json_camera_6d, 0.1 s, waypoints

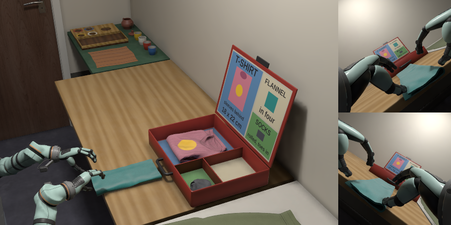R -269 254 1627, 43 30 85, 64 -76 -5, 50, tips 13 8 104, 18 71 105, 3 71 105. L -309 203 1712, 72 65 25, -69 70 17, 50, tips 12 -8 104, 18 -70 105, 3 -70 105. Base. Camera 1882, -2 -86 -51
{"right": {"position": [-0.269, 0.254, 1.627], "rotation": [-0.636, -0.570, 0.521, 0.642, -0.765, -0.053], "gripper": 0.050, "thumb": [0.013, 0.008, 0.104], "index": [0.018, 0.071, 0.105], "middle": [0.003, 0.071, 0.105]}, "left": {"position": [-0.309, 0.203, 1.712], "rotation": [0.064, 0.294, -0.954, -0.694, 0.700, 0.169], "gripper": 0.050, "thumb": [0.012, -0.008, 0.104], "index": [0.018, -0.070, 0.105], "middle": [0.003, -0.070, 0.105]}, "base": [0.000, 0.000, 0.000]}

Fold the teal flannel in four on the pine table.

{"right": {"position": [-0.266, 0.255, 1.629], "rotation": [-0.634, -0.570, 0.522, 0.646, -0.762, -0.048], "gripper": 0.050, "thumb": [0.013, 0.008, 0.104], "index": [0.018, 0.071, 0.105], "middle": [0.003, 0.071, 0.105]}, "left": {"position": [-0.306, 0.204, 1.714], "rotation": [0.064, 0.296, -0.953, -0.705, 0.690, 0.167], "gripper": 0.050, "thumb": [0.012, -0.008, 0.104], "index": [0.018, -0.070, 0.105], "middle": [0.003, -0.070, 0.105]}, "base": [-0.015, -0.005, 0.000]}
